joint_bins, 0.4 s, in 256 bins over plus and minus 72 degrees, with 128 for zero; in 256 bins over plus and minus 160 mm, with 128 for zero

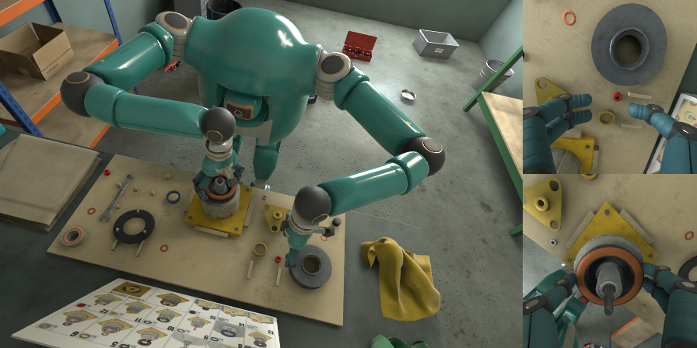R joints 106 38 -70 110 -87 93 -41, 390 7 133, -1 0 -100, 72 -69 -1, 88, tips 0 -55 145, 12 51 146, -12 51 146. L joints 89 69 -66 106 -91 88 63, 489 231 84, 0 0 -100, 99 11 0, 45, tips 0 32 130, 12 -30 130, -12 -30 130. Torso joints 431. Base. Camera 774 139 766, -59 -4 -81, -23 97 12

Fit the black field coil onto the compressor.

134 130 133 126 136 133 127 147 128 138 128 128 122 128 128 122 128 129 111 125 124 121 128 140 91 128 128 128 128 128 128 128 128 128 128 128 128 128
